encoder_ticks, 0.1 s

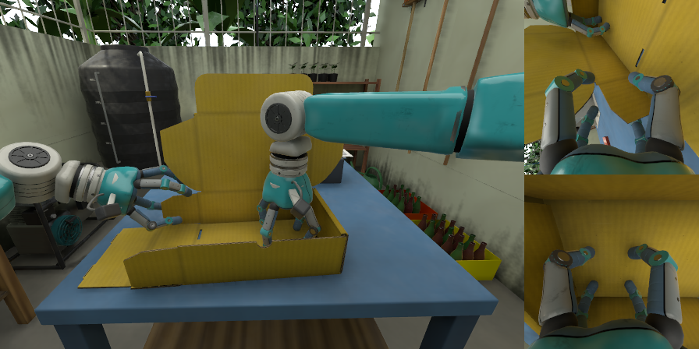R joints 68 12 -61 59 63 -87 4, 520 -42 15, 1 0 -100, 64 77 1, 63, tips 0 -39 123, 38 0 123, 0 38 123, -39 0 123. L joints 29 26 -13 78 86 -59 -16, 566 162 63, 38 -83 -41, -77 -4 -64, 64, tips 0 39 123, 39 0 123, 0 -38 123, -38 0 123. Torso joints 466. Base. Head 0 22. Camera 168 0 277, 93 0 -37, 0 -100 0
2818,2189,1351,2715,2767,1057,2097,63,0,-39,123,38,0,123,0,38,123,-39,0,123,2375,2346,1896,2933,3030,1371,1862,64,0,39,123,39,0,123,0,-38,123,-38,0,123,466,0,0,2048,2049,2299

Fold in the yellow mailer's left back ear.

2810,2184,1344,2704,2761,1069,2093,67,0,-39,124,42,0,125,0,41,124,-39,0,123,2325,2359,1892,3021,3010,1380,1908,64,0,39,123,39,0,123,0,-39,123,-39,0,123,465,0,0,2048,2047,2299
